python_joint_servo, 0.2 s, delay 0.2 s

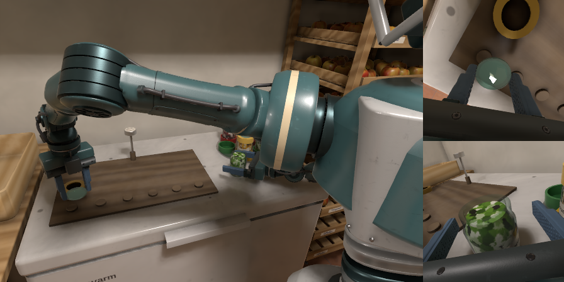R joints 56 -16 -105 64 -97 -12 -20, 340 363 47, 11 99 -10, 99 -11 0, 108. L joints 64 133 -103 83 114 -61 3, 0 706 68, 0 0 -100, 87 -49 0, 49. Torso joints 405. Base. Camera -413 219 506, 85 25 -45, 31 -95 5
right.servo_j([0.984, -0.275, -1.824, 1.117, -1.691, -0.208, -0.357])
right.gripper.move(0.108)
left.servo_j([1.120, 2.316, -1.797, 1.455, 1.984, -1.073, 0.054])
left.gripper.move(0.049)
torso.move(0.405)
base.move(0.000, 0.000, 0.000)

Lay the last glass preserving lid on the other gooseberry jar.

left.servo_j([0.969, 2.393, -1.621, 1.808, 1.938, -1.032, 0.425])
left.gripper.move(0.039)
